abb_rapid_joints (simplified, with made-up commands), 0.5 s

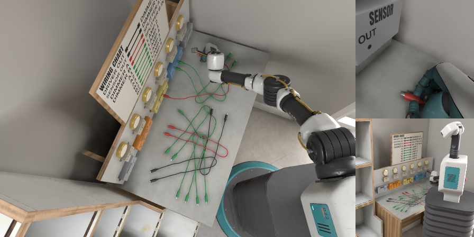R joints -3 52 46 14 -44 116, 238 -805 775, 32 -16 -93, -44 -90 0, 0, tips 18 35 105, 19 56 107, 6 44 67, -10 41 59, -21 40 54. Torso joints 384. Base. Camera 403 -122 1985, 1 -29 -96, -99 15 -6
MoveAbsJ [-2.8,51.9,45.5,14.0,-43.8,115.6], v10, fine, tool0;
g_MoveTo 0.1;
Set_thumb [17.9,35.0,105.4];
Set_index [18.6,56.4,106.9];
Set_middle [6.3,43.8,66.7];
Set_ring [-10.1,40.5,59.4];
Set_little [-21.4,40.0,53.9];
Set_torso [384.5];
Set_base [0.0,0.0,0.0];

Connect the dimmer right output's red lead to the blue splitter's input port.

MoveAbsJ [-8.6,55.3,52.8,17.2,-47.2,118.9], v60, fine, tool0;
g_MoveTo 0.0;
Set_thumb [18.3,40.2,103.3];
Set_index [19.6,51.4,105.1];
Set_middle [6.3,44.9,63.0];
Set_ring [-10.1,42.2,56.0];
Set_little [-21.6,41.4,51.1];
Set_base [0.1,0.0,0.0];
